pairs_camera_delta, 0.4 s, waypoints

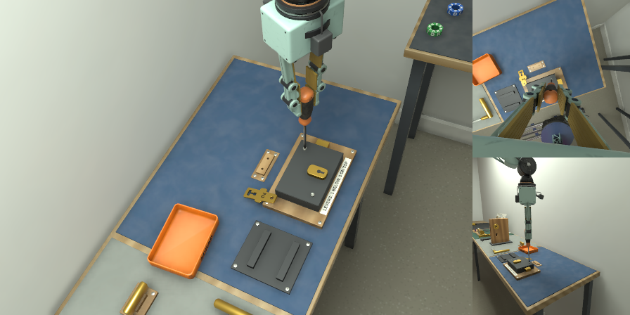R 137 -120 1003, 12 56 82, 82 -52 24, 32. Camera 990, -13 -56 -82

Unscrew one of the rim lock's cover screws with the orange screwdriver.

position x=-1 y=-4 z=-5 rotation rx=+1.4 ry=+5.7 rz=+8.4 grip=-31
